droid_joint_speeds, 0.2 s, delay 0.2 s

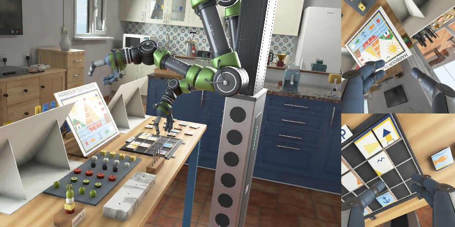R joints -7 -23 101 40 -67 100, 310 -128 62, -1 -1 -100, -26 -97 1, 54, tips 0 -36 145, 12 35 146, -12 34 147. L joints -3 -35 141 -51 -45 -89, 432 264 366, 75 -3 -66, 39 82 42, 53, tips 0 36 145, 12 -35 147, -12 -34 146. Torso joints 813. Base. Camera -377 1320 588, 40 -88 -26, -90 -43 9

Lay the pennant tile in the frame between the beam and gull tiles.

[0.44, 0.40, -0.37, -0.26, 0.45, 0.77, 0.58, 0.000, 0.000, 0.000, 0.000, 0.000, 0.000, 0.000, 0.000, 0.000, 0.00, 0.00, 0.00, 0.00, 0.00, 0.00, 0.57, 0.000, 0.000, 0.000, 0.000, 0.000, 0.000, 0.000, 0.000, 0.000, 0.000, 0.000, 0.000, 0.00]
